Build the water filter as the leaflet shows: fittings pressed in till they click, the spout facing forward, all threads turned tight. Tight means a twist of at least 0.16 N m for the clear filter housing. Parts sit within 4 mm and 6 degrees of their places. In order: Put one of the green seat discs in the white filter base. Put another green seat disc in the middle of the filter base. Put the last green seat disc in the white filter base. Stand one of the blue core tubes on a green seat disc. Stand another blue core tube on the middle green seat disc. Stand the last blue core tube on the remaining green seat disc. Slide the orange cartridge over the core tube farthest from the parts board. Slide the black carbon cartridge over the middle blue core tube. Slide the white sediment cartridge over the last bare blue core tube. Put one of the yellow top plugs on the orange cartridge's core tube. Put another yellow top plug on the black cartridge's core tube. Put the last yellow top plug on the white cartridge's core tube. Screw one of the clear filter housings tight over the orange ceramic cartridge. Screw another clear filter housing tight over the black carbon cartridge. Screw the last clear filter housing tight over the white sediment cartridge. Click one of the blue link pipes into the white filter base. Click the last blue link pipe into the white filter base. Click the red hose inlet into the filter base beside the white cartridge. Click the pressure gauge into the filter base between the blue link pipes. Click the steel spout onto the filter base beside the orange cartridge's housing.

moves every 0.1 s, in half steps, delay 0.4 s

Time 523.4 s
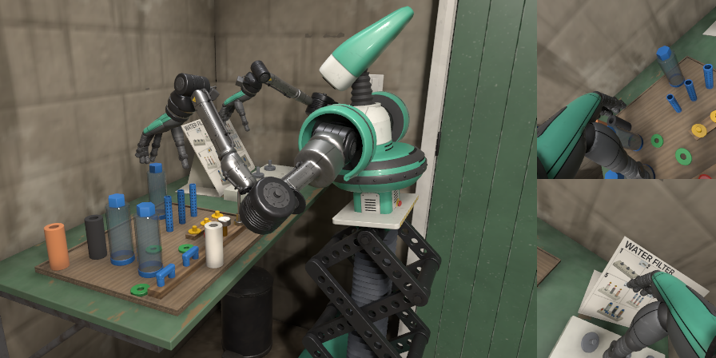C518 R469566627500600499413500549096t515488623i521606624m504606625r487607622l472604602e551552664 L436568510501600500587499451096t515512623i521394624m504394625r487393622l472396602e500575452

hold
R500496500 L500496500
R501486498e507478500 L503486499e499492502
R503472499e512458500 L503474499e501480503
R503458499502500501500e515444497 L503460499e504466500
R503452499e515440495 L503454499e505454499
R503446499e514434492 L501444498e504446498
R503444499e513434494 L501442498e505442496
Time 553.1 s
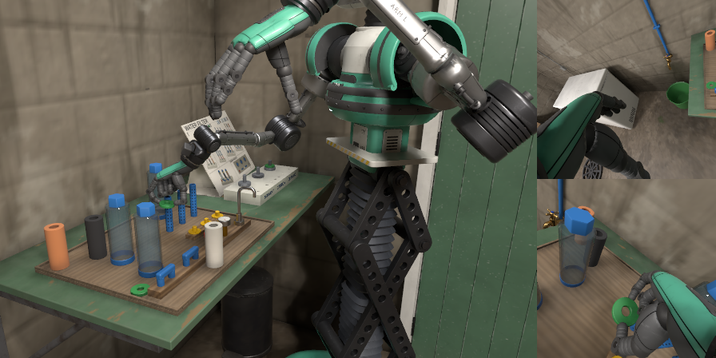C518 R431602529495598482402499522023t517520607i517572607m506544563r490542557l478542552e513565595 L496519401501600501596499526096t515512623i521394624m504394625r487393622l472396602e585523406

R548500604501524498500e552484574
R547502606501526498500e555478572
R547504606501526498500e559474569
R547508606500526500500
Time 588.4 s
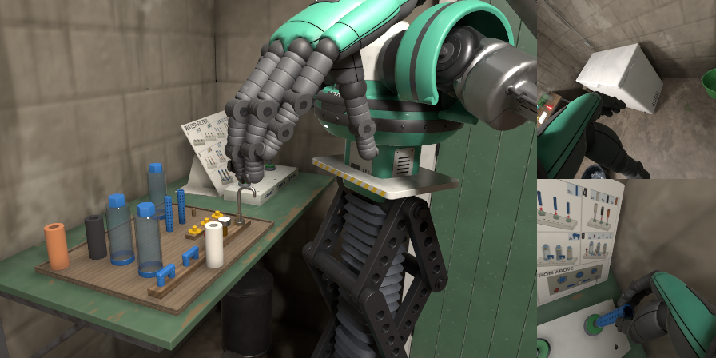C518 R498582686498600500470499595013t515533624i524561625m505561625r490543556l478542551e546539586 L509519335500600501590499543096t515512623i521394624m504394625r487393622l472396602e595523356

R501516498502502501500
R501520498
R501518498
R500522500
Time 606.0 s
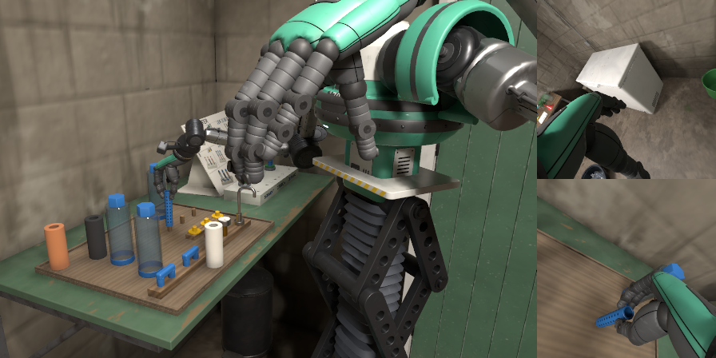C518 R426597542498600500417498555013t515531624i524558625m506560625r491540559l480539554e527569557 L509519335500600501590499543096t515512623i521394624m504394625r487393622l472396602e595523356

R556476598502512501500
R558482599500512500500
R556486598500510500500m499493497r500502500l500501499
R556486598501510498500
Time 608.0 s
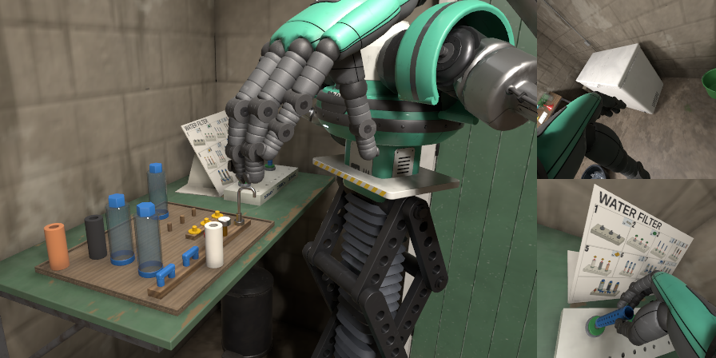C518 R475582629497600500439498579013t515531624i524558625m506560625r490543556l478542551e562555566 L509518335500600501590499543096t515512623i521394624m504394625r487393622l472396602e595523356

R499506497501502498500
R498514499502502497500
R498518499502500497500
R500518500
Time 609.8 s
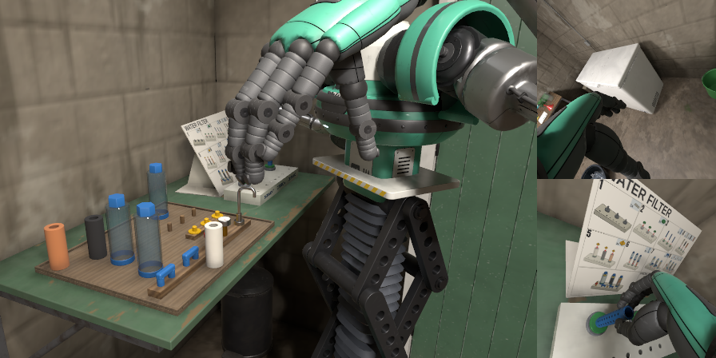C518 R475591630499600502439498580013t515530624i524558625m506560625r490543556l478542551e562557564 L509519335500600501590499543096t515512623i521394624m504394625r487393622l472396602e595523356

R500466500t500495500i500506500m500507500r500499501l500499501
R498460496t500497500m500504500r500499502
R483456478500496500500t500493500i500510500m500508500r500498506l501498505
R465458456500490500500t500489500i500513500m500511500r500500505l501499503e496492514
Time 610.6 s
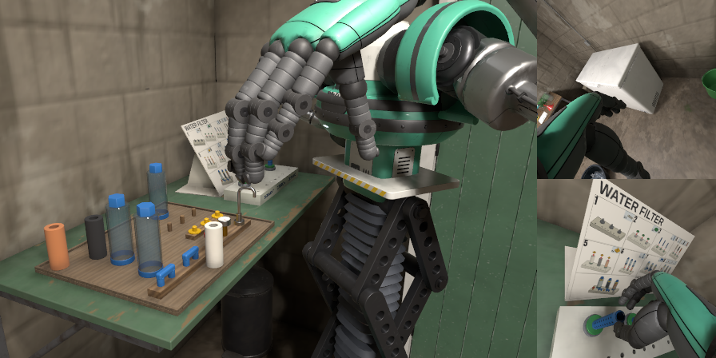C518 R473581627499600502438498578031t515523624i524568625m506569625r490541560l478540554e561555567 L509518335500600501590499543096t515512623i521394624m504394625r487393622l472396602e595523356

R432502411497480501500r500500502
R433500412500480500500r500500502l501500501e464506514
R434496410500480500500e459502518
R434492410500482500500r500499501e450504517
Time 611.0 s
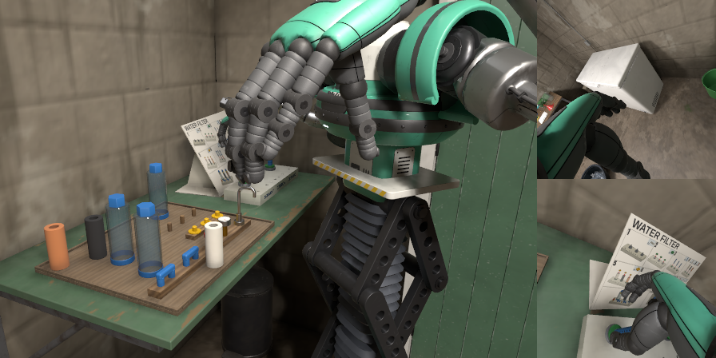C518 R461579610499600502429498570057t515510624i524582625m506582625r490541563l478539559e557557567 L509519335500600501590499543096t515512623i521394624m504394625r487393622l472396602e595523356

R432490411497482501500r500499501e443504515
R432490411497482501500e438502515
R434490410499480502500
R434490410500480500500
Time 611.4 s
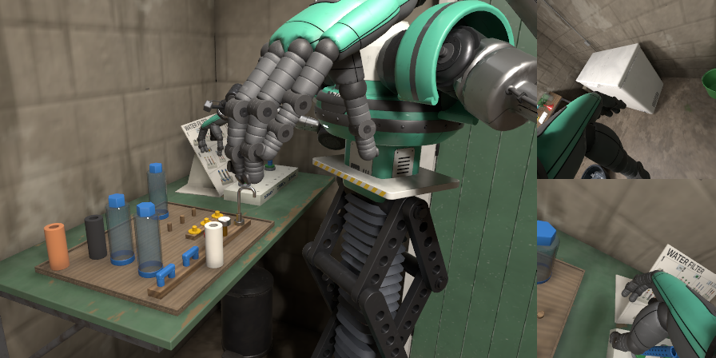C518 R448579591499600502420498560057t515511624i524582625m506582625r490541565l479539560e548558571 L509519335500600501590499543096t515512623i521394624m504394625r487393622l472396602e595523356

R433492412500482500500
R433496412497482501500
R434504410497480501500e427492501
R434508410499480502500e427490499
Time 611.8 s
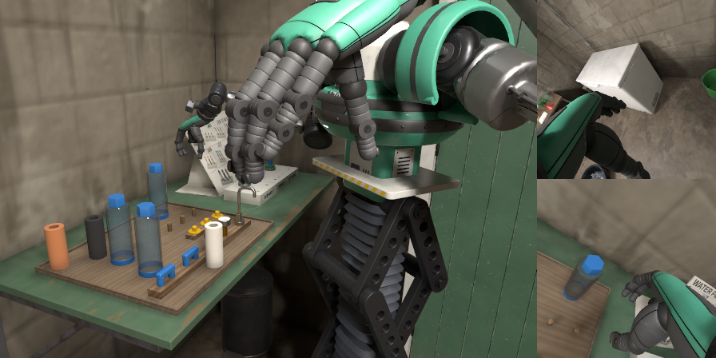C518 R434577573499600502413498548057t515511624i524582625m506582625r490540566l479539560e534558573 L509519335500600501590499543096t515512623i521394624m504394625r487393622l472396602e595523356

R434514410499482502500e425492489
R434518410497482501500
R433518412497482501500
R433520412499480502500
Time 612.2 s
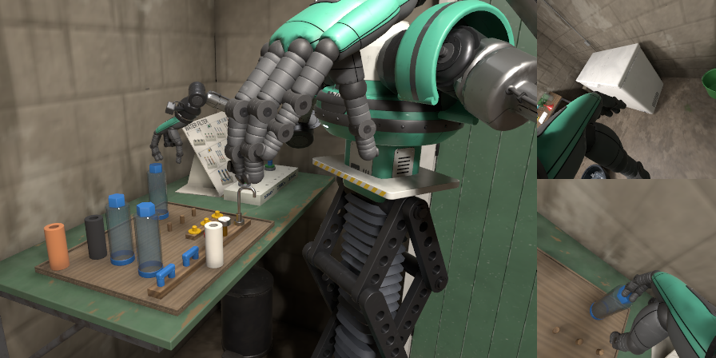C518 R421577554499600502407499537057t515511624i524582625m506582625r490540566l479539560e518556574 L509519335500600501590499543096t515512623i521394624m504394625r487393622l472396602e595523356

R434520410499480502500
R435520409497482501500
R435520409496482502500
R435520409498480503500
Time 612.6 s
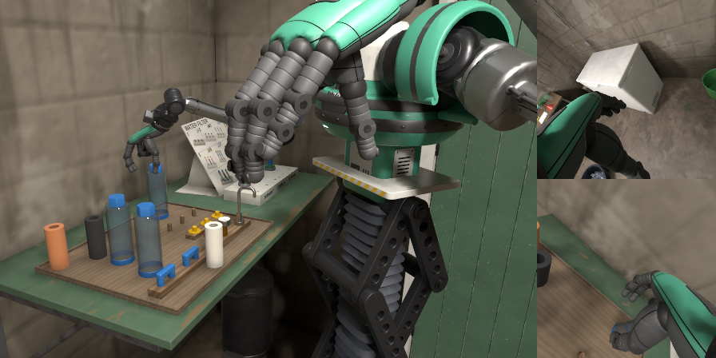C518 R407581537500600501403499525057t515511624i524582625m506582625r490540566l479539560e503556568 L509518335500600501590499543096t515512623i521394624m504394625r487393622l472396602e595523356

R435518409499480502500
R434516408497480501500
R434514408497482501500
R435514409498482503500
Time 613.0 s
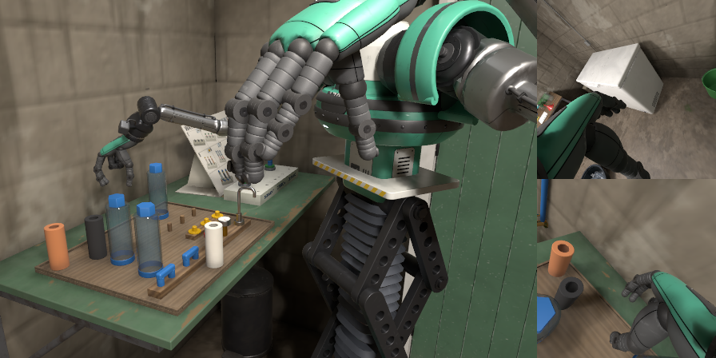C518 R393585520500600501401499512057t515511624i524582625m506582625r490540566l479539560e489556555 L509519335500600501590499543096t515512623i521394624m504394625r487393622l472396602e595523356

R440520416498482503500
R449530428499484502500
R467532450499490502500
R483528469499494502500
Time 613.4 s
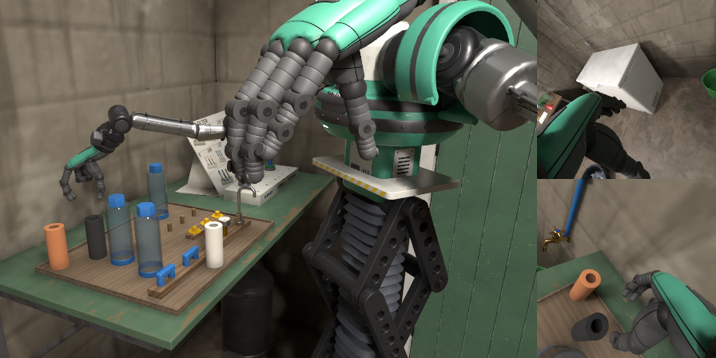C518 R379588502500600500400500500057t515511624i524582625m506582625r490540566l479539560e477552538 L509519335500600501590499543096t515512623i521394624m504394625r487393622l472396602e595523356

R495518485
R499506495
hold
hold
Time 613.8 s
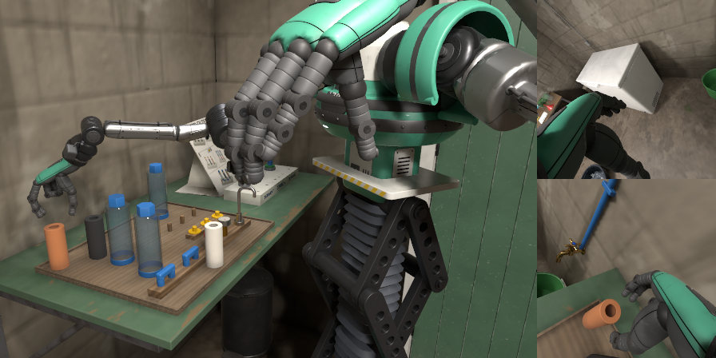C518 R370594490500600500400500491057t515511624i524582625m506582625r490540566l479539560e471547526 L508519335500600501590499543096t515512623i521394624m504394625r487393622l472396602e595523356

hold
hold
R500512500
R501524498
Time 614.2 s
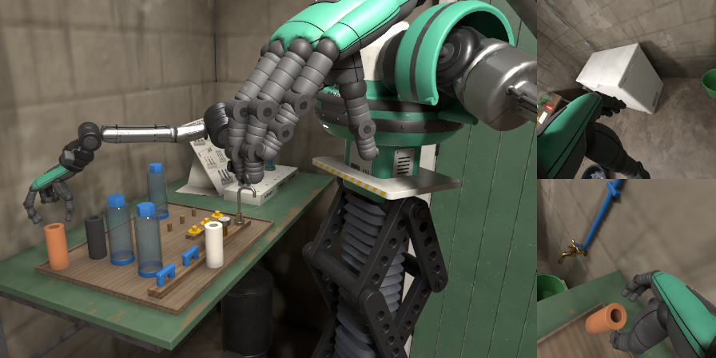C518 R369596489499600500400499490057t515511624i524582625m506582625r490540566l479539560e471547526 L509519335500600501590499543096t515512623i521394624m504394625r487393622l472396602e595523356

R501532498
R500532500t500503500i500497500m501497500
R499526502t500506500i500495500m501495500
R500518500m500495500
R502510501t500505500i500495500m500495500
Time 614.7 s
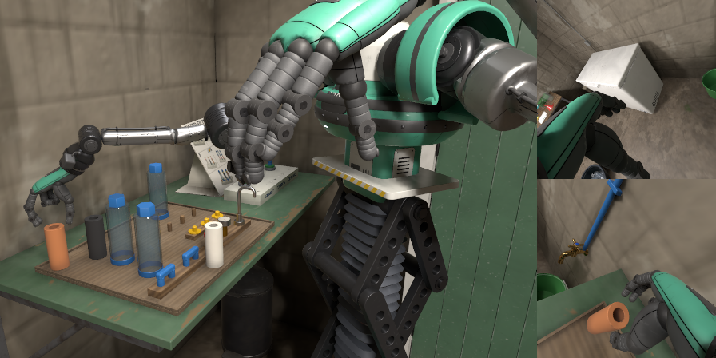C518 R369599489499600500400499490057t515511624i524582625m506582625r490540566l479539560e472547525 L509519335500600501590499543096t515512623i521394624m504394625r487393622l472396602e595523356

R502504501t500504500i500495500m500495500
Rt500504500m500495500
Ri500496500m500495500
Rt500499500i499496500m500501500
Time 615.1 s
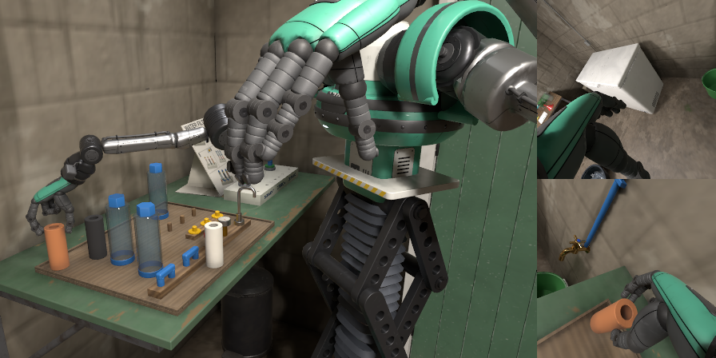C518 R369604489499600499400499490047t515516624i524578625m506578625r490540566l479539560e472547523 L509519335500600501590499543096t515512623i521394624m504394625r487393622l472396602e595523356

Rt500501500i499500500m500499500
Rt501507499i499499500m500497499r500500499l500500499
Rt501513498i500497499m500494498r500500497l500500497
R500498500t501515498i500494499m500492498l501500497
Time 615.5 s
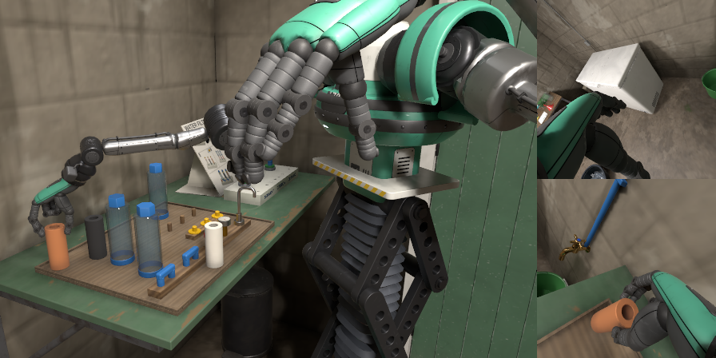C518 R369604489499600499400499490041t515518624i524573625m506573626r490540566l479539560e472547523 L509519335500600501590499543096t515512623i521394624m504394625r487393622l472396602e595523356

R500490500t500511498m500493498r500500497
R500476500t500511498i499494499r500500497l501501497
R500454500
R500434500r500500497
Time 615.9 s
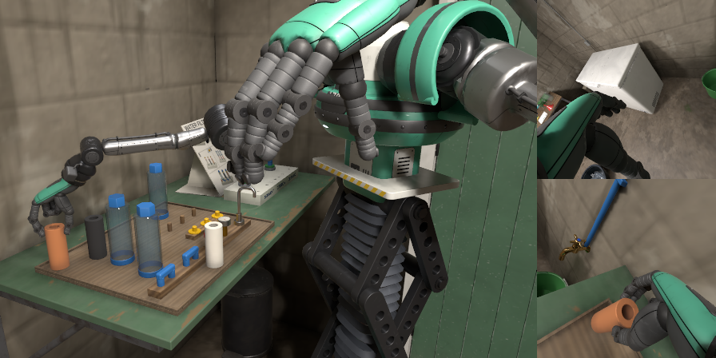C518 R369604489499600500400499490038t515520624i524573625m506573625r490540563l479539558e472547523 L509519335500600501590499543096t515512623i521394624m504394625r487393622l472396602e595523356

R499412502t501513498i499494499m499492498r500501497l500500498
R501398503t501514497i499493499l500500498
R509398512498502499500r500501497l500500498
R521410531498506499500l500501498
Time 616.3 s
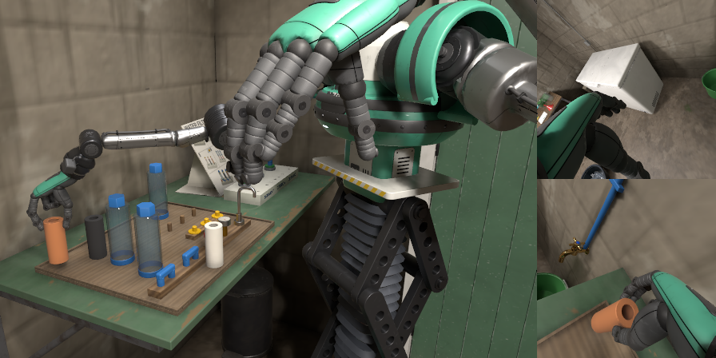C518 R369596489499600500400499490038t515520624i524573625m507573625r490540560l479540555e472547526 L509519335500600501590499543096t515512623i521394624m504394625r487393622l472396602e595523356

R538434557500512500500
R553456580501516498500e529518577
R559472593501518498500t500514498r500502499l500501499
R560474595499518497500
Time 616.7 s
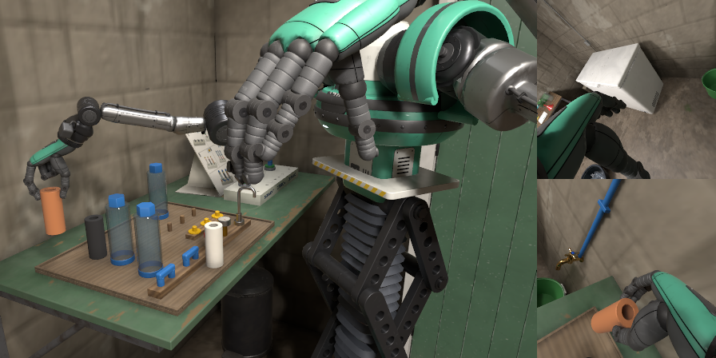C518 R371576491499600499400499492038t515520624i524572625m506573625r490541557l479540552e471546531 L509519335500600501590499543096t515512623i521394624m504394625r487393622l472396602e595523356

R563476595499518497500
R563476595501520498500
R561476594501520498500
R561476594501518498500
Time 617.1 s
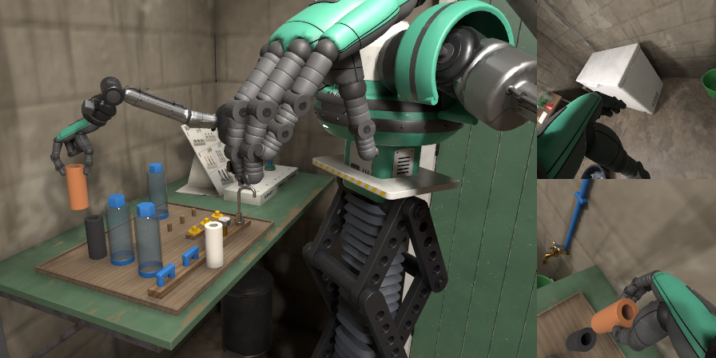C518 R382569506498600500400498502038t515520624i524572625m506573625r490542556l478541551e476549543 L509519335500600501590499543096t515512623i521394624m504394625r487393622l472396602e595523356

R561476594501518498500
R563476595501520498500
R563476595499520497500
R563476595499520497500
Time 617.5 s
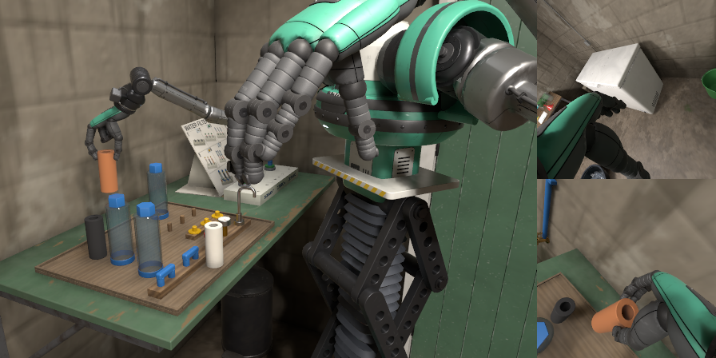C518 R396564527498600500401498516038t514520624i524572625m506573625r490543556l478542551e489551561 L509519335500600501590499543096t515512623i521394624m504394625r487393622l472396602e595523356

R561478594501518498500
R562480596501520498500
R562484596501520498500
R562490596501520498500
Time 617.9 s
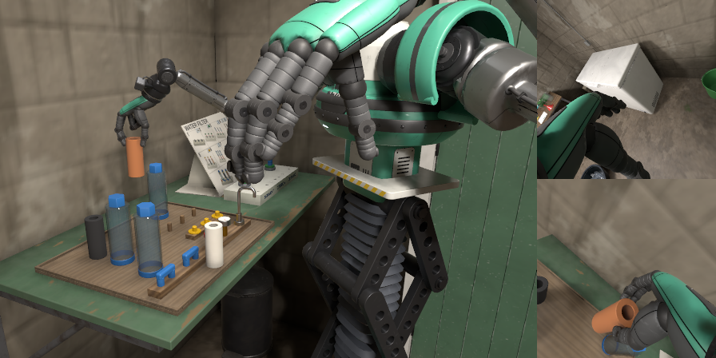C518 R409559545498600500404498529038t514520624i524572625m506573625r490543556l478542551e501552571 L509519335500600501590499543096t515512623i521394624m504394625r487393622l472396602e595523356

R564496596501520498500
R563500597501520498500
R563502597501520498500
R563502597501520498500
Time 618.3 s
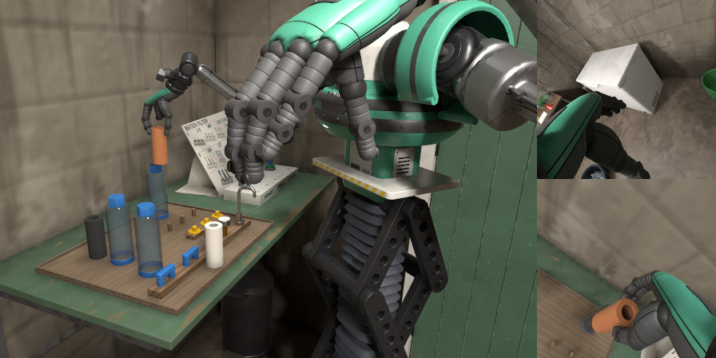C518 R421555564498600500409498541038t514520624i524572625m506573625r490543556l478542551e513555573 L509519335500600501590499543096t515512623i521394624m504394625r487393622l472396602e595523356

R564504596501520498500
R564504596501520498500
R563504597501518498500
R562502596501518498500
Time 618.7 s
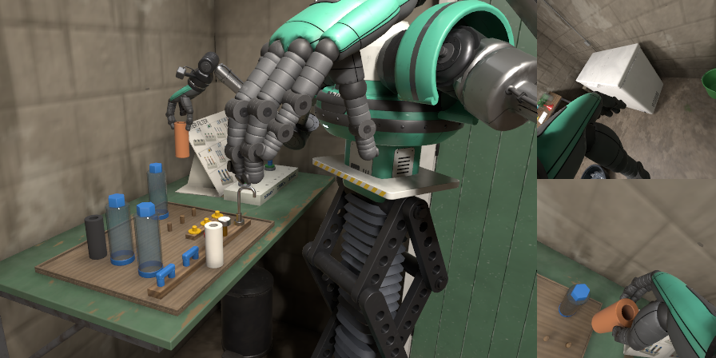C518 R434555583497600500415498553038t514520624i524572625m506573625r490543556l478542551e524559572 L509519335500600501590499543096t515512623i521394624m504394625r487393622l472396602e595523356

R563504595501520498500
R563502595503520499500
R563502595503520499500e526494506
R564502593501520498500e523490509
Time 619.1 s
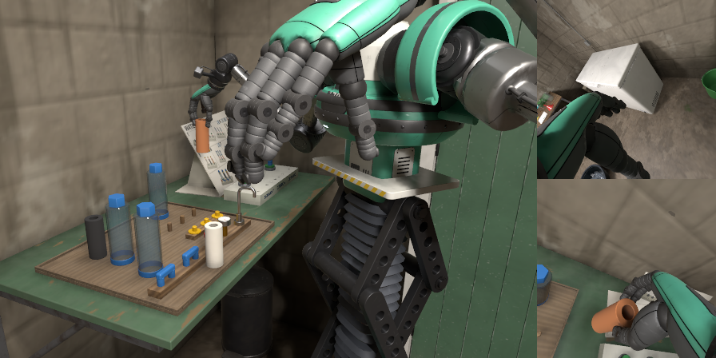C518 R447555603498600500423498564038t514520624i524572625m506573625r490543556l478542551e532560571 L509519335500600501590499543096t515512623i521394624m504394625r487393622l472396602e595523356

R564502593500520500500e517490510
R563502595500520500500
R561502594503518499500
R561500594503518499500
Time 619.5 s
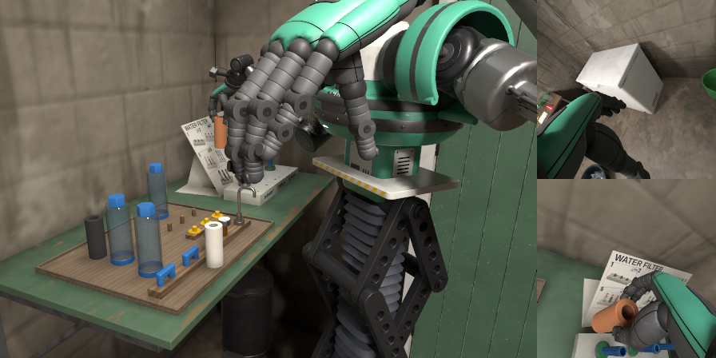C518 R459556623498600501433498574038t514520624i524572625m506573625r490543556l478542551e537559572 L509519335500600501590499543096t515512623i521394624m504394625r487393622l472396602e595523356

R561502594503520499500
R561502594501520498500
R561498594500520500500
R561496594502520501500
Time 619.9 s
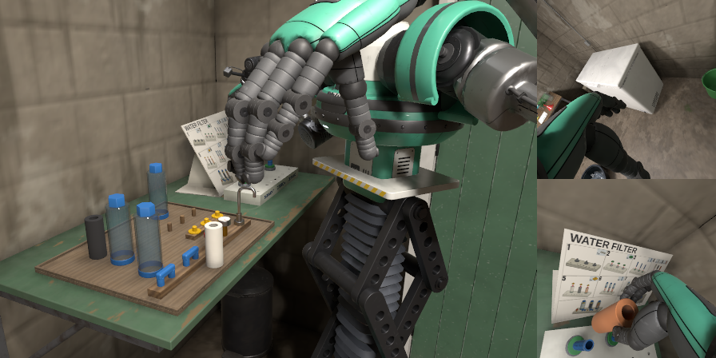C518 R472556643498600501443498582038t514520624i524572625m506573625r490543556l478542551e539557574 L509519335500600501590499543096t515512623i521394624m504394625r487393622l472396602e595523356

R563494595503518499500
R562494592503518499500
R556498586503518499500
R549506575503516499500
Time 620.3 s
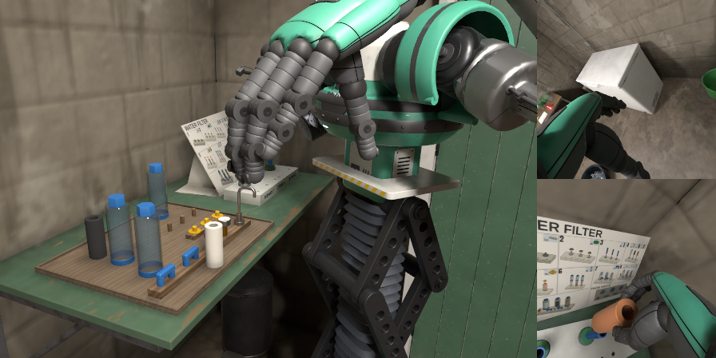C518 R484556663497600500456498590038t514520624i524572625m506573625r490543556l478542551e538551580 L509518335500600501590499543096t515512623i521394624m504394625r487393622l472396602e595523356

R535514555503512499500
R522518534503508499500
R510512515
hold
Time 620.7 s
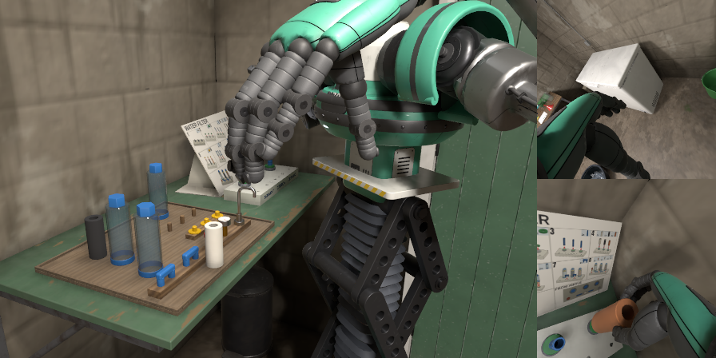C518 R496557681497600501467498594038t514520624i524572625m506573625r490543556l478542551e537543586 L509518335500600501590499543096t515512623i521394624m504394625r487393622l472396602e595523356

hold
hold
hold
R501506503497500501500
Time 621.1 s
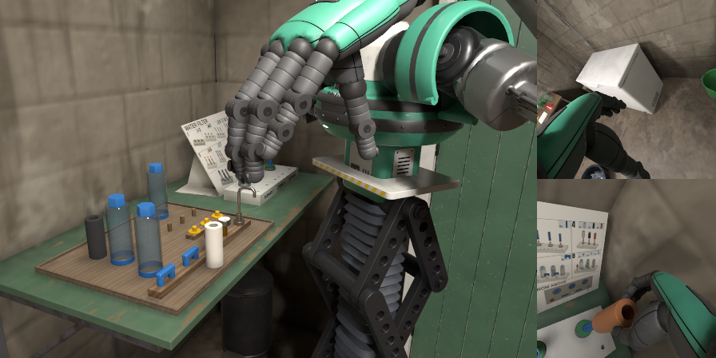C518 R499559686497600502470498595038t514520624i524572625m506573625r490543556l478542551e536541587 L509519335500600501590499543096t515512623i521394624m504394625r487393622l472396602e595523356

R500512504496500500500
R501516503497500501500
R500518500t499514497m501493499
R501526498
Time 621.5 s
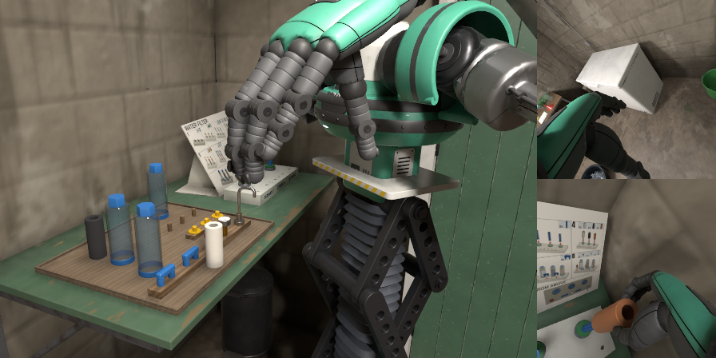C518 R499560686497600501470498595038t514520624i524572625m506573625r490543556l478542551e536541587 L509519335500600501590499543096t515512623i521394624m504394625r487393622l472396602e595523356

R500534500
R500548500
R500558500t502514497m500492497
R500568500
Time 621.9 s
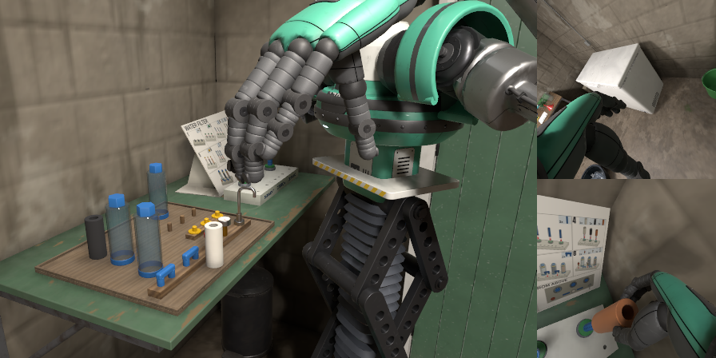C518 R499564686497600500470499595038t513520624i524572625m506573626r490543556l478542551e536541587 L509518335500600501590499543096t515512623i521394624m504394625r487393622l472396602e595523356

R500570500
R500564500
R501554498
R501540498
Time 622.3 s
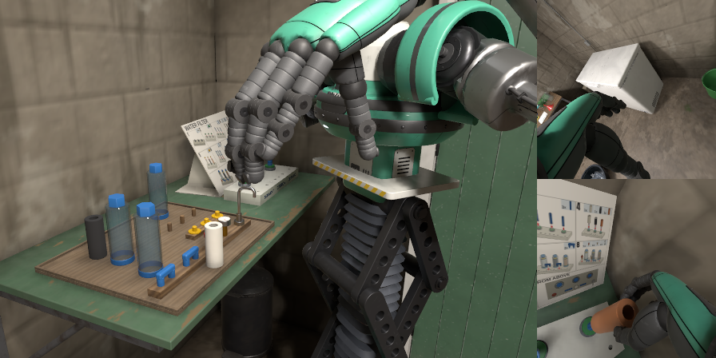C518 R499576687497600500470499596038t513520624i524572625m507573626r490543556l478542551e535545585 L509519335500600501590499543096t515512623i521394624m504394625r487393622l472396602e595523356

R501526498
R500512500t503514498
hold
hold
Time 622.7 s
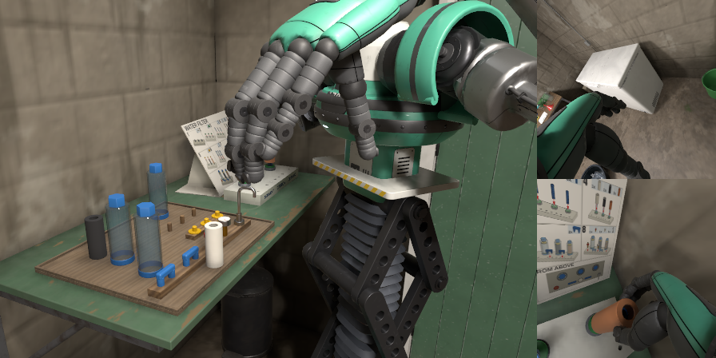C518 R499588687497600500471499596038t513520624i524572625m507573625r490543556l478542551e534547583 L509519335500600501590499543096t515512623i521394624m504394625r487393622l472396602e595523356

hold
Rt501511498i499495499m500495499
R499500502t500504500i500498500m500498500
Rt500499500i500501500m500501500
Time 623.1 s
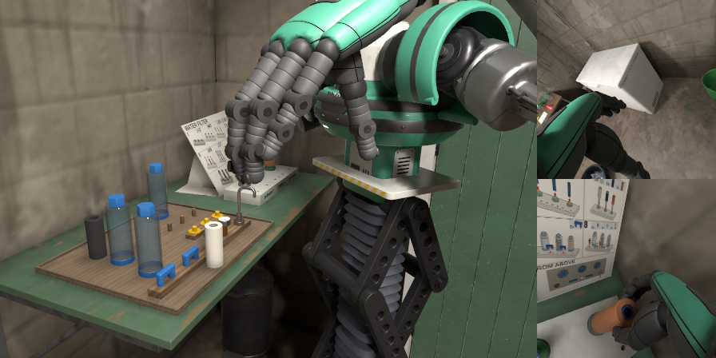C518 R499589687497600500471499596038t515520624i524572625m507573625r490543556l478542551e534547583 L509519335500600501590499543096t515512623i521394624m504394625r487393622l472396602e595523356

R500498500t500499500m500501500
R500490500t500499500i500502500m500502500
R500480500t500498500i500503500m500503500
R500466500t500495500i500505500m500505500r500499502l500499501
R499458497t500498500i500502500m500502500r500498503
R488454481498494499500t500495500i500506500m500506500r500497503l501497503
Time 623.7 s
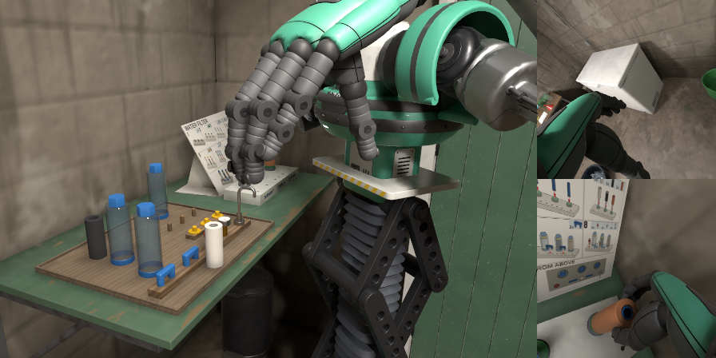C518 R499589687497600500471499596041t515518625i524574625m506574626r490543556l478542551e534547583 L509519335500600501590499543096t515512623i521394624m504394625r487393622l472396602e595523356

R475458460498488499500i500505500r500499505l501499505
R459470432500480500500l501499504
R447484413499474502500r500500503
R439496402499472502500r500500502l500500502
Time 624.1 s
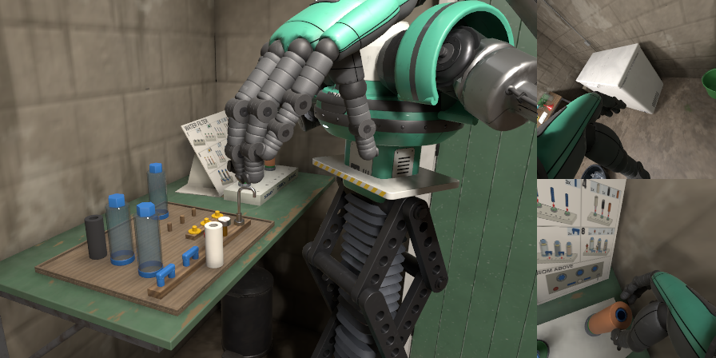C518 R499583687497600500471499596049t514514625i524577625m507578626r490542557l478541552e535546584 L509519335500600501590499543096t515512623i521394624m504394625r487393622l472396602e595523356

R439500402498470499500t501500500r500500502
R440502400498470499500l500500502e516532461
R439500402497470501500r500500502l500500502e516526465
R439500402499470502500r500500502
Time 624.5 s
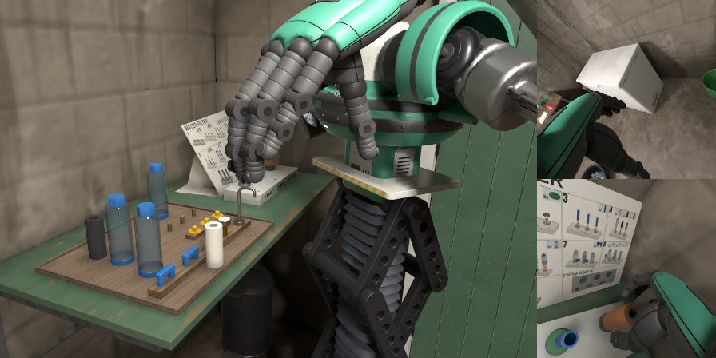C518 R490577672497600500456499590056t514511625i524582625m507583626r490540562l479539556e538555576 L509519335500600501590499543096t515512623i521394624m504394625r487393622l472396602e595523356

R439498402499470502500
R438498401497470501500
R439498402497470501500
R439498402497470501500
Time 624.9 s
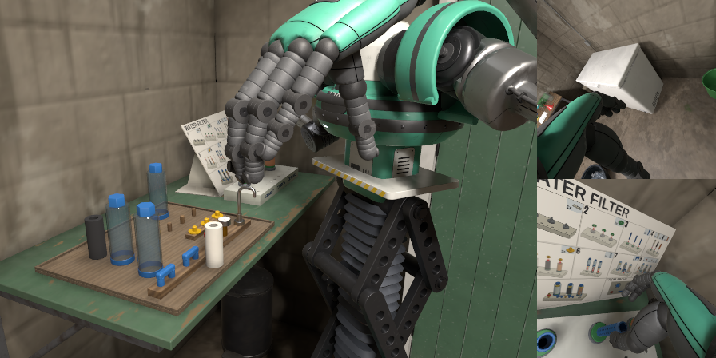C518 R478577651498600500439499579057t515511625i524582625m507583626r490540565l478539559e541562568 L509518335500600501590499543096t515512623i521394624m504394625r487393622l472396602e595523356

R439496402499470502500
R439496402500470500500
R439496402498470499500
R439498402497470501500
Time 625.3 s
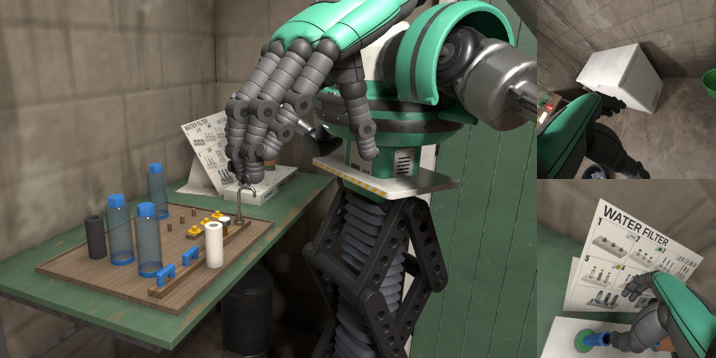C518 R466577630498600500424498564057t515511625i524582625m507583626r490540566l478539559e542565562 L509519335500600501590499543096t515512623i521394624m504394625r487393622l472396602e595523356

R441498403499470502500
R441496403499470502500
R441496403500472500500
R440496405498472499500
